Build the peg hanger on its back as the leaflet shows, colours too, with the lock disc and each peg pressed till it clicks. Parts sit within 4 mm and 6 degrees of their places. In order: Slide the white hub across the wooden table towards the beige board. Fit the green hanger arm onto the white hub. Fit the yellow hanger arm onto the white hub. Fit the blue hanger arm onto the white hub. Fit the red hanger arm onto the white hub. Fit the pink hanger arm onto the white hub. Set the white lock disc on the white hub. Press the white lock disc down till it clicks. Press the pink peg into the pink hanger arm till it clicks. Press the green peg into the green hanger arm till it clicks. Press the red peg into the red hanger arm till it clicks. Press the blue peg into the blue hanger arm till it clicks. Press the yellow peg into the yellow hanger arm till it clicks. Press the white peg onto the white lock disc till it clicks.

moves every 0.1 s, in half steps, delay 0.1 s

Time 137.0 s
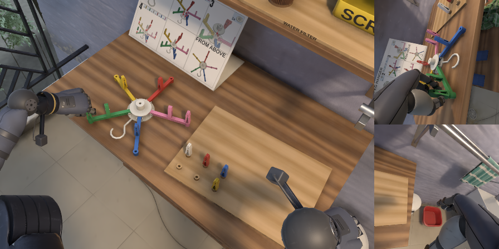C556 R570669299500600500591500540096t515488623i521606624m504606625r487607622l472604602e564642213 L429727410499589545403510479000t521456623i523428628m506464571r490460566l479461560e377701314

L496526501
L496522501t499500499
L494522502t501500499
Lt501499499m500500501
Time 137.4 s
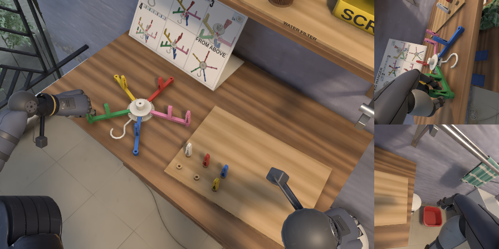C556 R570669299500600500591500540096t515488623i521606624m504606625r487607622l472604602e564642213 L429728409500589546403511479000t521457623i523428628m506464570r490460566l479461560e377701314

Lt501497499
hold
Lt501512503i500495500m500500501
Lt503516504
Lt503516504i500494500
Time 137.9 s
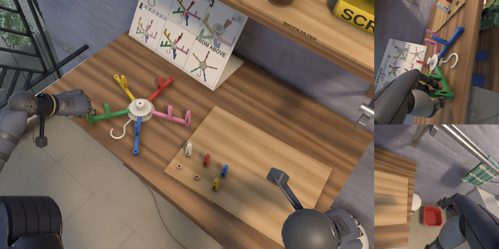C556 R570669299500600500591500540096t515488623i521606624m504606625r487607622l472604602e564642213 L429728409500589546403511479005t522465625i523425628m506464570r490460566l479461560e377701314

Lt500509502i500498500m500500501
Lt498501500i500501500m500500501
Lt498498499m499500500
Lm499500500
hold
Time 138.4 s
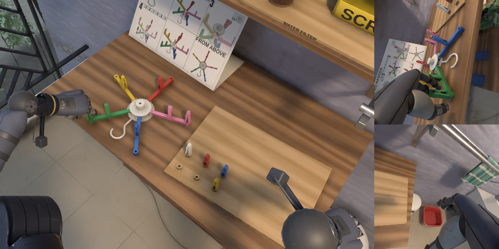C556 R571669299500600500591500540096t515488623i521606624m504606625r487607622l472604602e564642213 L429728409500589546403511479011t522470626i523424628m505464570r490460566l479461560e377701314

Lt499499500
Lm500500501
Lt500499500
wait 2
L496512501
L498498501
L501476502
